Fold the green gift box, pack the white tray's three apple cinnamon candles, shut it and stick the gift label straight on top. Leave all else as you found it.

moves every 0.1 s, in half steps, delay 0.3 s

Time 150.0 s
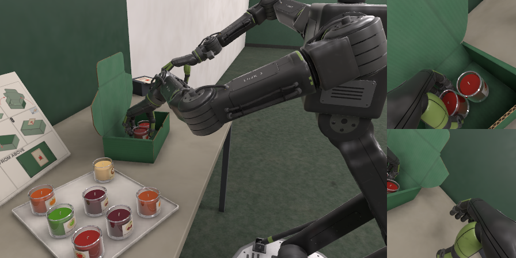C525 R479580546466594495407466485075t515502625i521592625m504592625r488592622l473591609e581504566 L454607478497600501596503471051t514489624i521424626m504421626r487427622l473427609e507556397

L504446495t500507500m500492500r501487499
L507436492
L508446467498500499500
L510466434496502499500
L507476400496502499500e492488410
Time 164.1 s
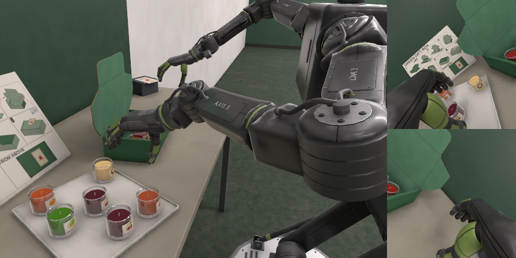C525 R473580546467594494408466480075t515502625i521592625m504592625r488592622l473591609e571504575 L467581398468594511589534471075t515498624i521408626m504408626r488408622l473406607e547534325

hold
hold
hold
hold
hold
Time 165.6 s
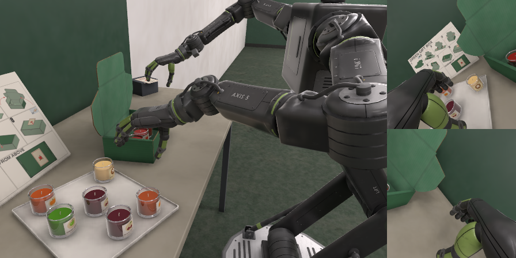C525 R463580549467594490410466472075t515502625i521592625m504592625r488592622l473591609e560504584 L470580401467594507592534479075t515498624i521408626m504408626r488408622l473406607e555534332

Rt492566458m501532483r496536479l490526479
Rt481540473i502509491m501512490l494515485
Rt485516490m500507493r499509492l497507492
Rt492504499l499502497
Ri500501499
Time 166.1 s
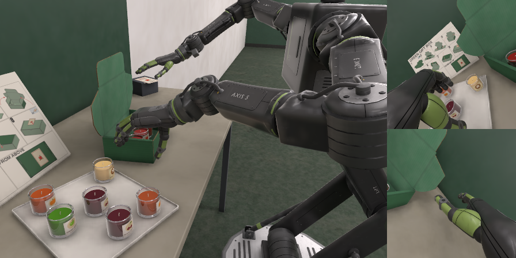C525 R463580549467594490410466472034t568595579i526640600m504648608r483640602l462618591e560504584 L470580401467594507592534479075t515498624i521408626m504408626r488408622l473406607e555534332

R502494507r500501498
R505486518501504502500
R507476531504508507500r500500499
R511468545505510510500r500499501
R516462557505512512500
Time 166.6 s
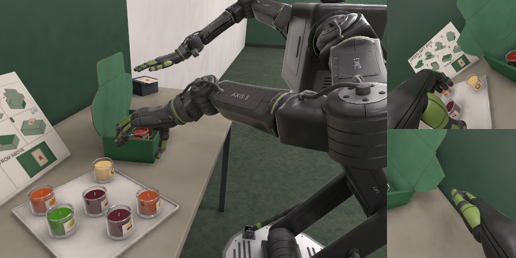C525 R463580550467594491410466472030t556604574i527643597m504653602r483645597l460623585e561503585 L470580401467594507592534479075t515498624i521408626m504408626r488408622l473406607e555534332

R520456567505514512500
R527456571504516514500e564510522
R532456573506518514500e575520523
R539464577507522512500e576526519
R544476576505524510500e577536515
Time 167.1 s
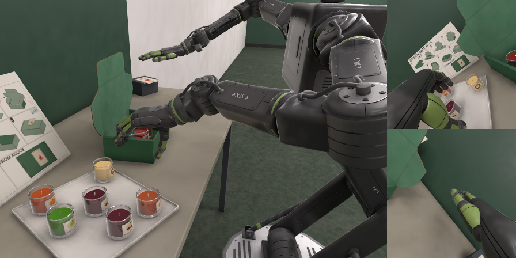C525 R466570565457590499411458481030t556604575i527643597m504653602r483645598l460623585e575504590 L470580401467594507592534479075t515498624i521408626m504408626r488408622l473406607e555534332

R547492571504526507500
R548510561501526502500
R545524545500524500500e554568502
R541538523497520497500e545578497
R532546497496514493500e530584492
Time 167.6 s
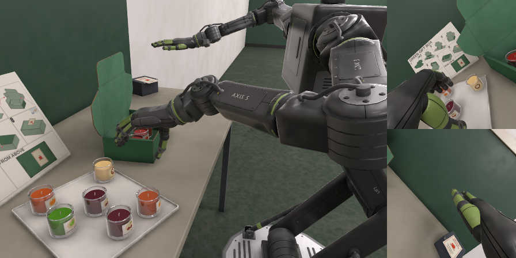C525 R477564586450585513414449498030t556604575i527643597m504653602r483645598l460623585e595515593 L470580401467594508592534479075t515498624i521408626m504408626r488408622l473406607e555535332

R519548472492506491500e517592486
R506544445490500491500e503592482
R497542426490494491500e487584479
R487534410490486491500e476580476
R482524401492482491500e466574473
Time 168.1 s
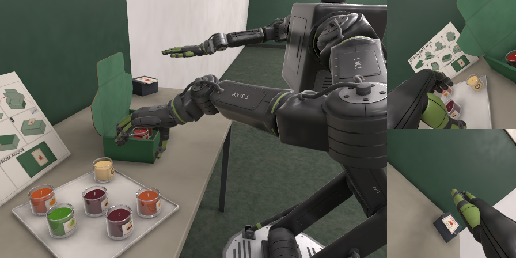C525 R485576587456588515412454512030t556604575i527643597m504653602r483645598l460623585e602539591 L470580401467594507592534479075t515498624i521408626m504408626r488408622l473406607e555534332

R480512394494478494500e460564473
R479502396495476496500e458556473
R482496401497476497500e458544475
R486492410496478499500e459534477
R490488424498480499500e464526481
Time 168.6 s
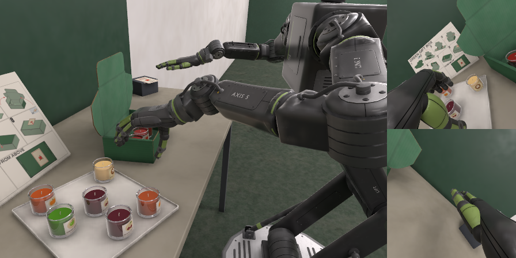C525 R481583562462592502408462502030t556604575i527643597m504653602r483645598l460623585e593558584 L470580401467594507592534479075t515498624i521408626m504408626r488408622l473406607e555534332

R493488441498482499500e472520483
R496490459499488502500
R500494479499494502500
R502496492
hold
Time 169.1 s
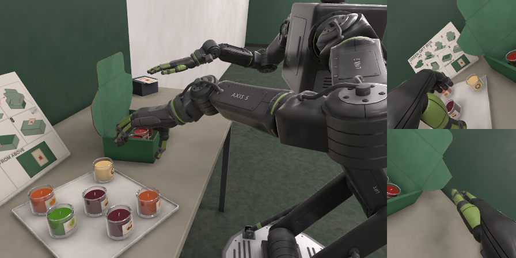C525 R477582541463593494408463485030t556604575i527643597m504653602r483645598l460623585e584564578 L469580401467594507592534479075t515498624i521408626m504408626r488408622l473406607e555534332

hold
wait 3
R503500503
hold
R502498501
hold
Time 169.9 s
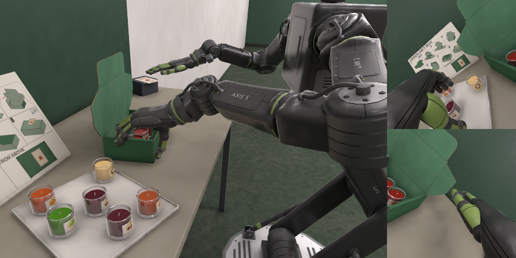C525 R477581539463593493409462484030t556604575i527643597m504653602r483645598l460623585e584564578 L470580401467594507592534479075t515498624i521408626m504408626r488408622l473406607e555534332

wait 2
Le503516503
Le510530503
Le509530505
Le507524504
Le506528506
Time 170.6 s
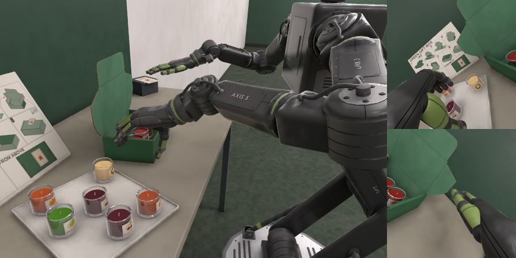C525 R477581539463593493409462484030t556604575i527643597m504653602r483645598l460623585e584564578 L469580401467594508592534479075t515498624i521408626m504408626r488408622l473406607e555535332

L502498501e508534509
Le510536509
hold
hold
hold
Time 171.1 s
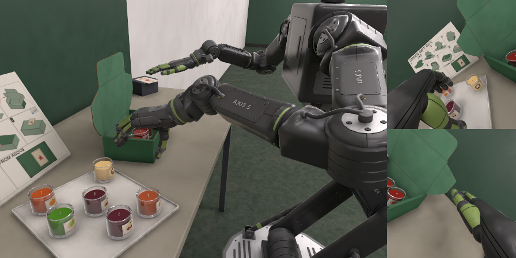C525 R477581539463593493409462484030t556604575i527643597m504653602r483645598l460623585e583564578 L470580401467594507592534479075t515498624i521408626m504408626r488408622l473406607e558545334

hold
Lt503499500i500498500
Lt526485501i501486497m500493500r500497500
Lt550459490i502471490m500479500r499488498l497495498
Lt552435472i504462481m501457489r497469492l493486492
Lt524424456i504468480m501451479r496461485l491480487
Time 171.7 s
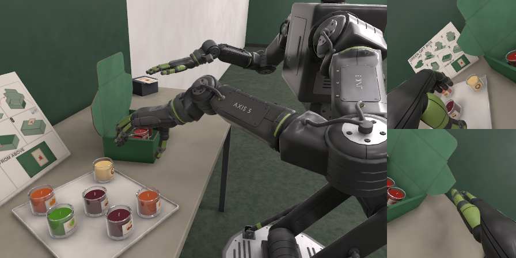C525 R477581539463593493409462484030t556604575i527643597m504653602r483645598l460623585e583565578 L470580401467594507592534479075t523495625i522404625m504406626r488407622l473406607e558546334

Lt490435458i503481485m501465479r496467482l491478482
Lt481462475i501492492m500485488r498479484
Lt487487492i501496495m500494494r499489490
Lt493497500i500496495l499497496
R499498489 L497490510
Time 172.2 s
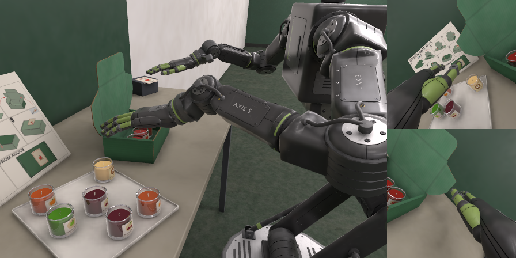C525 R477581539463593493409462484030t556604575i527643597m504653602r483645598l460623585e583565578 L470580401467594507592534479029t562399575i526361602m504350605r483360603l462380589e558546334

R493500462499496504500 L487472536502502501500i500498498
R485502433498492508500 L477454562504504501500
R477504410497490510500 L469438581503506503500
R475504396497488511500 L464430591505506506500
R476504392496488513500 L465426596505506506500
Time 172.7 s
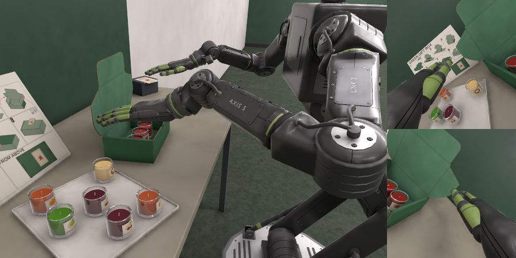C525 R475582531461592492410460482030t556604575i527643597m504653602r483645598l460623585e580569575 L467575408467594509591535478030t556396575i527356596m504347602r483355598l461377585e552551339

R476504392496490513500 L465426596503506503500
R477504391496490513500 L467428596501508502500
R479504396497488511500 L466434598501508498500
R480502406497490510500 L465440600498508493500
R478500428497492510500 L464448604493510488500
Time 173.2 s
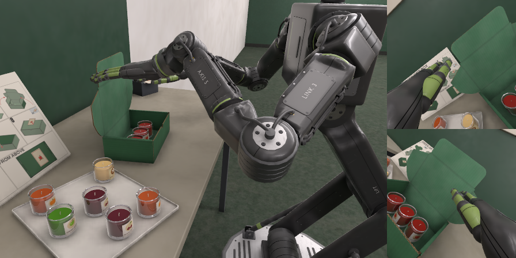C525 R467584503452587484417450474030t556604575i527643597m504653602r483645598l460623585e569581557 L457557434465593514589537474030t556396575i527356597m504347602r483355598l461377585e528556360

R472500460 L468462605487514479500
R466500490 L476474599483514472500
R462498501 L486486586482514469500
R469498505 L500500563483514472500
R485498502 L516518530490508484500
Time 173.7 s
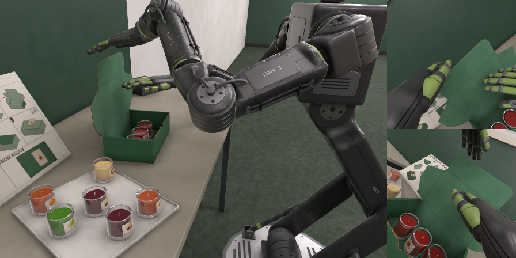C525 R459584487448583480422445470030t556604575i527643597m504653602r483645598l460623585e561584545 L448546461483598509590519462030t556396575i527356597m504347602r483355598l461377585e508543389

R498500499 L529528507499502498500
L537532495505500510500
R502502499r499500500 L540532493508502515500
L535534494509502517500i502504505
R498502499 L528536496509500517500e524546461
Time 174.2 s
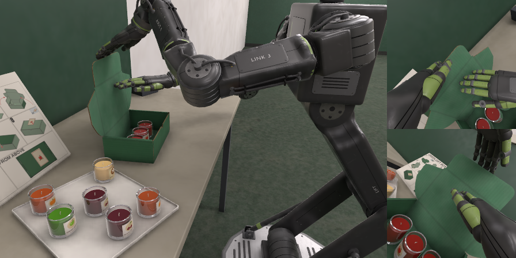C525 R455585487448583480422444471030t556604575i527643597m504653602r483645597l460623585e558583545 L453550470493600503589508455032t556396575i525352592m504346602r483355598l461377585e506542397

R496502499 L523538499509500517500e523540465
R498502499r498500500 L520538498510502516500i502506507m500502502
R498502499 L517538499508502515500i503506508l499501501
R511508503501500498500r498499501 L517540499508500515500i503507508m500502502
R541524510501504498500 L515542500510500516500i502507509m500502502
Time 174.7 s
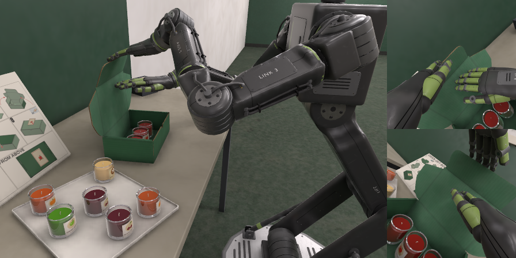C525 R455585487447583480423444471030t556604575i527643597m504653602r483646597l460623585e559583544 L458556469475596512586528457033t556396575i526352591m504345600r483355597l460376584e511551389

R573544514501510498500r499499502 L512544502510500516500i501508509l500501502
R599562505499514498500 L512542502507500517500i499508509m500499500l500501502
R608570489498514499500r501500500 L512548502506500514500m500499499
R600572468498514499500r501501498 L510556501507500512500i499507507l501503503
R575568452500514500500 L508554500506500508500i499505505l501503504
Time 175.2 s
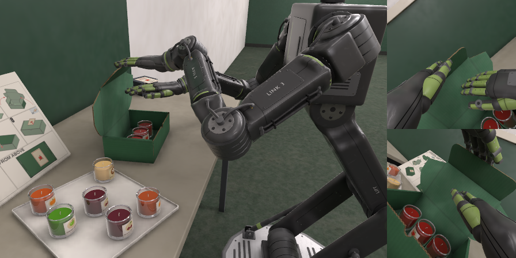C525 R469594489447583483421444476030t556604575i527643597m504653602r481645598l460623585e574590543 L461565470456587522578549461029t556396575i528357597m504347603r483355598l459376584e521565382

R540558450502510501500r500502497e556516433 L505534497l501502502
R510552453504504501500e517506457 L501514498500500500500i499503503m500497496l501500500
R494550456504502501500e501506454 Li499502502l500500499
R490548457503502503500r500502497 L498514499i499500500m500497496
R491542460503502503500 L496530499501500498500i499499500
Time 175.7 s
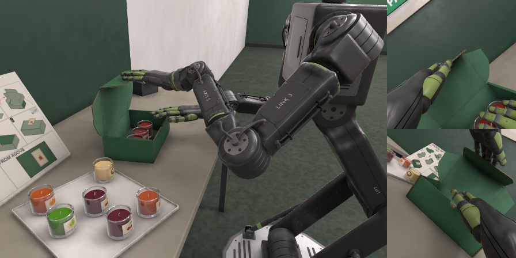C525 R485612479445583489419444483030t556604575i527643597m504653602r482643600l460623585e595597527 L462573470449582526573557463026t556396575i528361601m504350606r483355598l461379588e528572380

R496542465504502499500 L489544501i499499499l499498497
R501538477r503496504 L477548501i499500500l500498497
R501536490r503496504 L466546502m500498497l500498496
Ri502497504r500500499l502497504 L461544503i500498498m500499498l500498496
Ri503496505r499502496 L466536502498500493500i500497497m500503503l499497496
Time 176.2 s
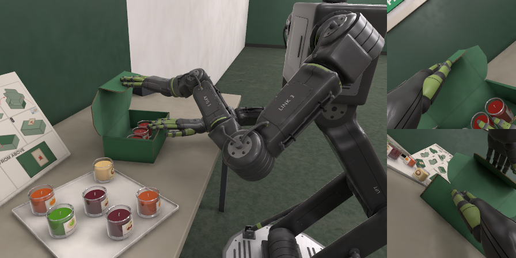C525 R483618470440580492422440483032t556604575i525646593m504654601r483645598l459626581e597598513 L460580471448581526572558463028t556396575i526359600m504347603r483355597l460379588e531574381

Rm501498502r499502495 L479524500m500501500l499498497
Ri504495506r498502495l503496506 Lm500504503
Rm502497503l503495507 Lm500501499r499502502
R502528501501498490500i504492509r499501499l503494508 Lm500504503
Ri503492510m501498503r500499503 Lm500503500r499503503
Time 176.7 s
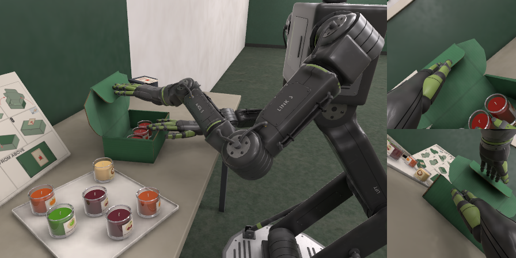C525 R482618470440579492422439483032t556604575i525647592m504654600r484644598l459627579e597599513 L454585472449582526573558463030t556396575i526357597m505346601r483354596l460379587e530575383

R502528499i503492510m501497504l503493509 Lm499502500l500498498
Rm501498503r500500501l502492509 L506500495m499501501l500498497e496492493
Ri503491510m500498502l502492509 L531482493497500495500r500504504e498492485
Rr500501499l502493509 L553460485498498491500r500504505e498488479
R502532499i503491510l502492510 L562438475499498483500m500498497
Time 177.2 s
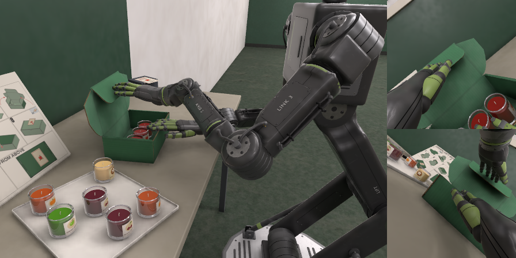C525 R482618470439579492423439483031t556604575i527646594m505653602r483644598l460625582e597598513 L455585472449582526573557463030t556396575i526356597m504346599r482354596l460378587e530574382

Rl502492510 L555420458502500471500m500500501r500503504
Ri503491509m500501500l503490511 L534406435509500457500r500502502
Rm500501499 L514410414518500449500r500499498
Ri503492508m500501499l503490511 L498438403530500450500r500497497
Ri503493508m500496504 L489464398541498454500m500500501
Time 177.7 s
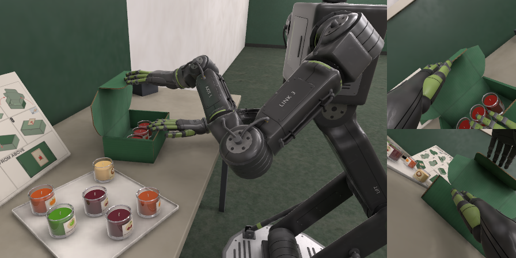C525 R482617470439579492423439483029t556604575i527643597m505652603r483645597l460625583e597598513 L470568463466590527583542464030t556396575i526357597m504346600r482358601l461379588e527566374

Rm500495505l502492508 L483478397545496455500r500499499
Ri503494506m500500499 L477484397546494458500
L471492403546496458500
Rm500501497 L465508416546498460500
Ri503495505m500500498l503494506 L457534437548500460500
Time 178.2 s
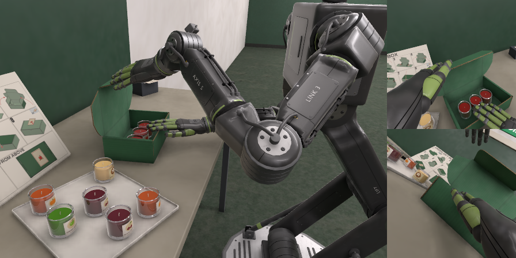C525 R482617470438578492423438483029t556604575i527642599m504652604r483645597l460621587e597598513 L469557437502581558596515476030t556396575i526357597m504346602r482355598l461379588e537557353

Rm500500498 L447558455548502460500
Ri503496505m500496502l503494506 L440574465548504460500
Rm501499498 L438578477545506463500
Ri503494506m501498499 L440568498538508470500
Rm500502498 L443550522530510476500
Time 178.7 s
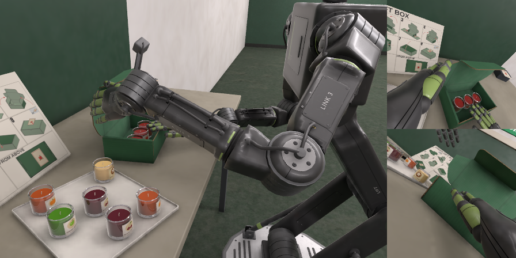C525 R482617470439579492423439483030t556604575i527644597m504654602r483645597l460622586e597598513 L458566421527543586596489475030t556396575i526356597m504347602r482355598l461379588e539563355

L454532549520512483500
Rm500501501 L475518561511510491500
Ri502493508m500500501 L516510551504500495500
Rl503492509 L549504538499490498500
L563500534497480497500
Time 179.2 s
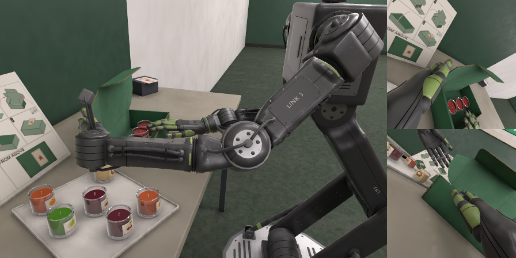C525 R482618470439579492423439483030t556604575i527644596m504654601r483645597l460623584e597598513 L447576429541513590590479462030t556396575i526356597m504347602r482355598l461379588e524564376

Ri502492509 L564494543497474497500i501499499
L562492558497472497500i501500499
Ri502491509 L552490570497474495500e552514468
L529490576499480498500i501502502e520506489
L506492577502488501500i501502502m501501501e493508517
